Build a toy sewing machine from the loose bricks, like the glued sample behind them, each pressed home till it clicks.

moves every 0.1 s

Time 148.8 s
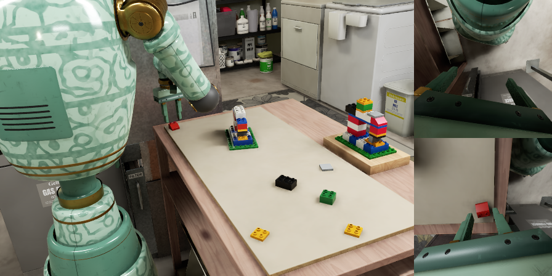C524 R457631585501600500413501451043e490590522 L394654546500600500400500509110e338602500

R501524500500501500500
R501519500
R500508499
R500502499
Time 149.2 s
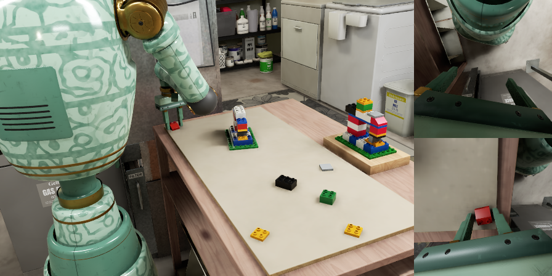C524 R458638585501600500412500452043e488591521 L394654546500600500400500509110e338602500

R500500500
hold
R500499500500500500480
hold
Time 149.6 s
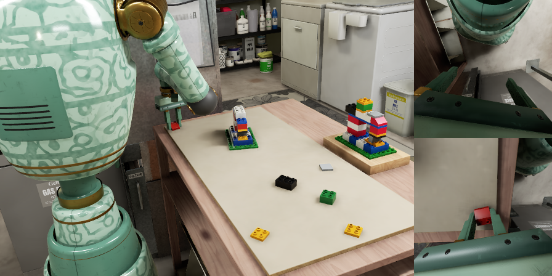C524 R458638585501600500412500452031e488591521 L394654546500600500400500509110e338602500

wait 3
R500500500500500500490
hold
hold
R503491498500501500500
R508483494500503500500
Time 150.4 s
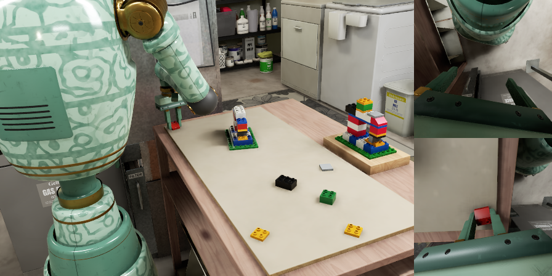C524 R459637585501600500412501452031e489591520 L394654546500600500400500509110e338602500

R520479488500504500500
R531477482500506500500
R537477478499507500500e530488480
R539477477499506500500e532485479
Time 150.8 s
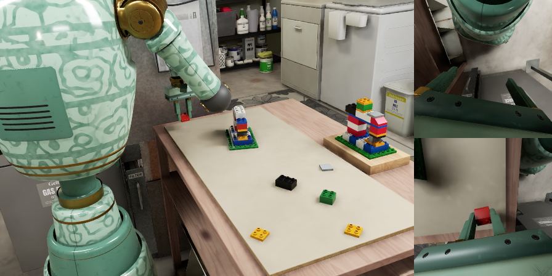C524 R471627578501600500408501460031e500587514 L394654546500600500400500509110e338602500

R540478477499506500500e534480478
R540478477499507500500e533477476
R540477476499507500500e531474474
R539478475499507500500e529473472
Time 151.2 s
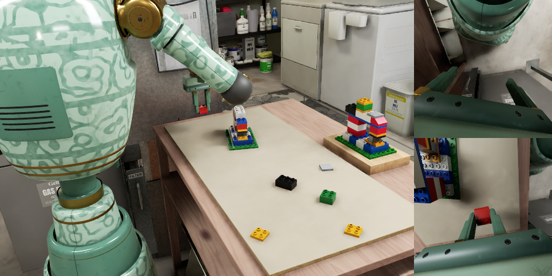C524 R489617569501600500405501469031e514577503 L394654546500600500400500509110e338601500

R538478473499507500500e527471470
R537477472499506500500e523470468
R534477470499506500500e518471466
R531477467499507500500e512475463
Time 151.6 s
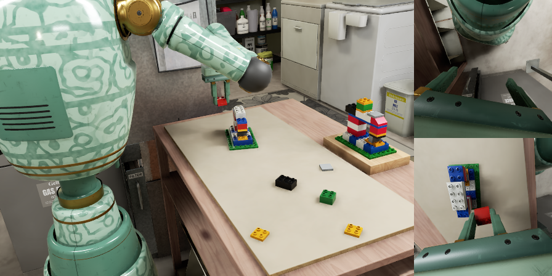C524 R505607557500600499402500479031e525565489 L394654546500600500400500509110e338602500

R528478464499507500500e504481461
R524482462499506500500e496489460
R519497464499506499500e486505464
R515514471499507499500
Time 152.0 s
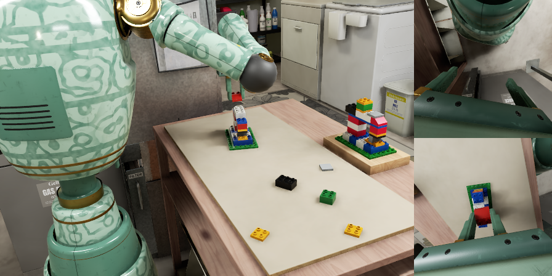C524 R516601541500600499401500489031e523562472 L394654546500600500400500509110e338601500

R509526483499506500500
R503531494499505500500
R500524499
R500513500
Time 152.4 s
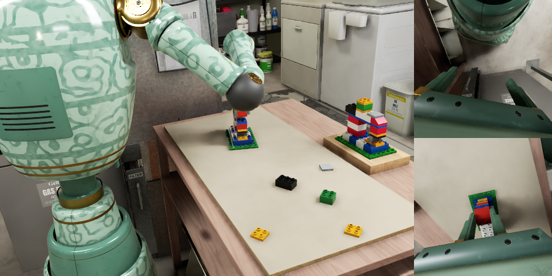C524 R519612537500600498400500496031e515571468 L394654546500600500400500509110e338602500

R500505500500501500500e494507500
hold
hold
hold
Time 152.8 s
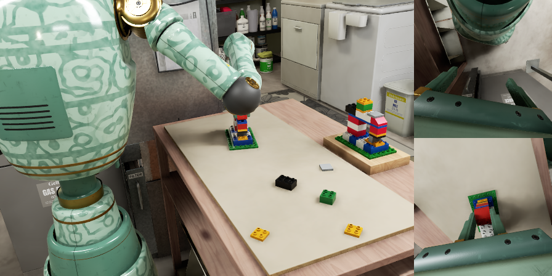C524 R519613537500600498400500497031e513572468 L394654546500600500400500509110e338601500

R500501500
R500503501501500500500
R500504501
R500503501
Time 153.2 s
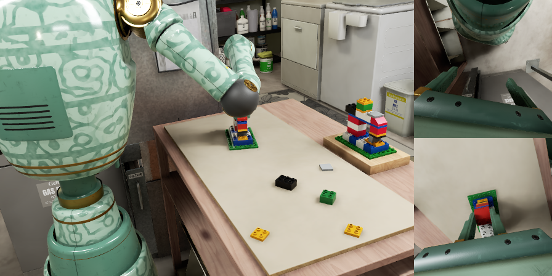C524 R519615538500600499400500496031e512574468 L394654546500600500400500509110e338601500

R500501501
R500500502
R499500501
R498500499
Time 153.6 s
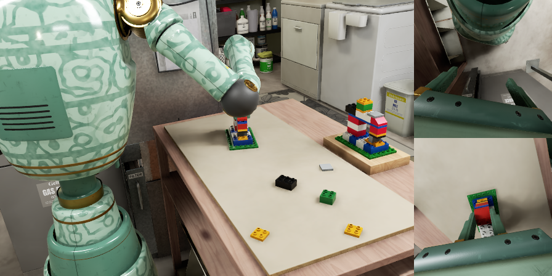C524 R518615538500600499400500497031e512574468 L394654546500600500400500509110e338601500

R500500499
R502501500
R501504500
R500508500
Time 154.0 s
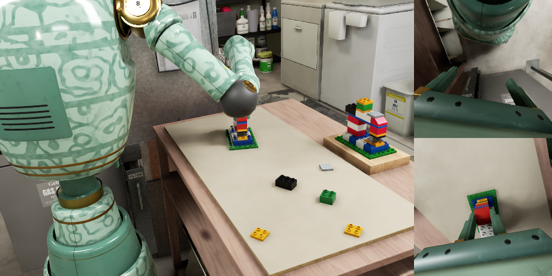C524 R518616538500600499400500497031e512574468 L394654546500600500400500509110e338601500

R500510500
R500511500
hold
R501512499
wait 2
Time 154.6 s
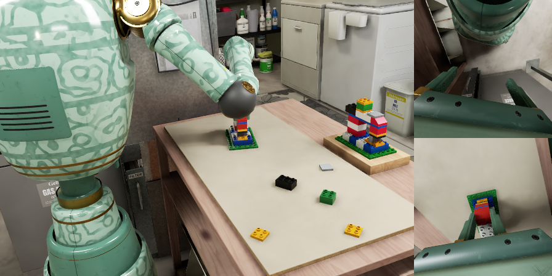C524 R518616538500600499400500497031e511575468 L394654546500600500400500509110e338601500

R501507500e495507501
R500503499e498503500
R500501500e499500500
R500500500500500500510
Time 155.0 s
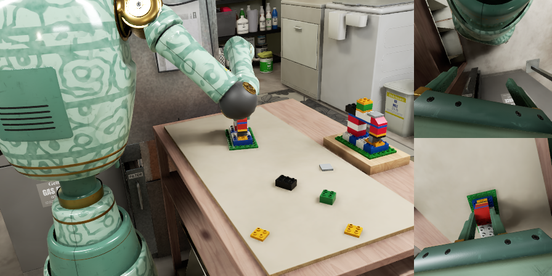C524 R518616538500600499400500497031e511575468 L394654546500600500400500509110e338602500

hold
hold
hold
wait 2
R500490499499498500500
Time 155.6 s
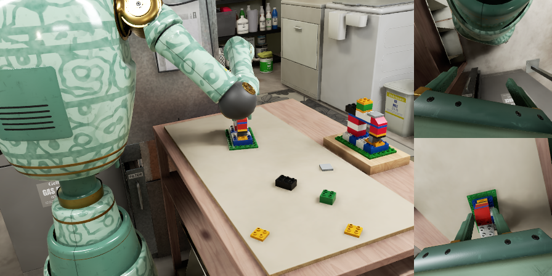C524 R518616538500600499400500497041e511575468 L394654546500600500400500509110e338601500

R500478499499495500500
R501467498500492500500e520476499
R504462495500490500503e519474497
R514475484500489500500e504487488
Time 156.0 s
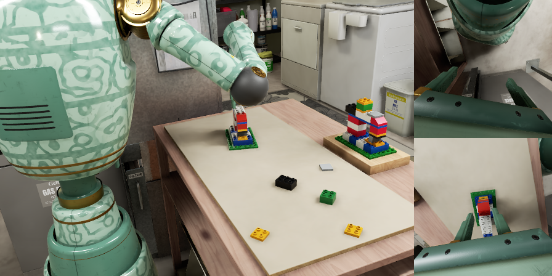C524 R519603537500600499401500485044e519565467 L394654546500600500400500509110e338602500

R524494472500488500500e487501477
R526509464500488500500e477508473
R524516462500489500500e474510473
R520519460500489500500
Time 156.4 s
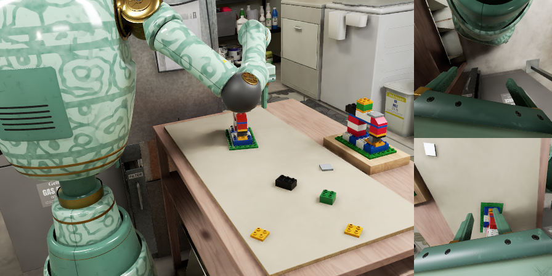C524 R530604523500600500405500468044e511567456 L394654546500600500400500509110e338602500

R517520458499488499500e466516479
R513520456499488499500e465513481
R510520455499489500500e463516486
R508520455500489500500
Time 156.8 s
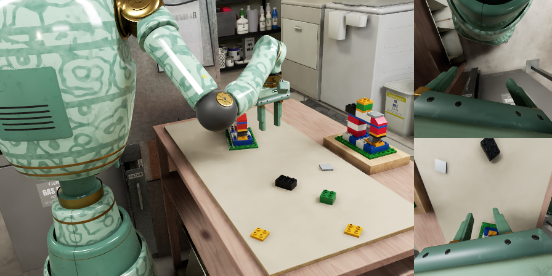C524 R537613504500600499413500452044e496574448 L394654546500600500400500509110e338601500

R507520455500489499500
R506520454499488499500
R505520454499488499500e469516504
R505520455499489500500e474514506
